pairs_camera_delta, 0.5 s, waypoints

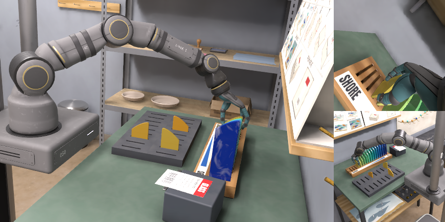R 219 43 1191, -9 96 26, 98 13 -12, 41, tips 13 12 105, 18 57 104, 4 75 105. Base. Camera 498, 8 -94 -34

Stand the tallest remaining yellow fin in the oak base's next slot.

position x=+0 y=+7 z=+2 grip=+2 thumb thumb_x=+0 thumb_y=-1 thumb_z=+0 index index_x=+0 index_y=+1 index_z=+0 middle middle_x=+0 middle_y=+1 middle_z=+0 | base forward=+0 left=+0 turn_left=+0.0
